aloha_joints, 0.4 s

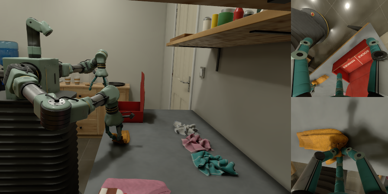R joints 68 49 -72 114 -133 96 -23, 482 -188 39, 15 24 -96, -54 -80 -28, 7, tips 0 -10 148, 9 8 148, -11 7 147. L joints 88 70 -63 131 -128 140 85, 338 330 199, 0 0 -100, 26 97 0, 142, tips 0 82 147, 71 -41 147, -71 -41 147. Torso joints 307. Base. Camera 526 -1142 443, 9 98 -20, 100 -9 4
[1.530, 1.216, -1.103, 2.284, -2.236, 2.444, 1.476, 1.00, 0.000, 0.082, 0.147, 0.071, -0.041, 0.147, -0.071, -0.041, 0.147, 1.190, 0.857, -1.263, 1.985, -2.321, 1.671, -0.405, 0.05, 0.000, -0.010, 0.148, 0.009, 0.008, 0.148, -0.011, 0.007, 0.147, 0.307, 0.000, 0.000, 0.000]

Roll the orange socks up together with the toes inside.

[1.529, 1.217, -1.102, 2.284, -2.235, 2.444, 1.476, 1.00, 0.000, 0.082, 0.147, 0.071, -0.041, 0.147, -0.071, -0.041, 0.147, 1.417, 0.664, -1.477, 1.815, -2.328, 1.970, -0.554, 0.00, 0.000, 0.003, 0.141, -0.006, -0.003, 0.139, 0.002, -0.002, 0.139, 0.307, 0.000, 0.000, 0.000]
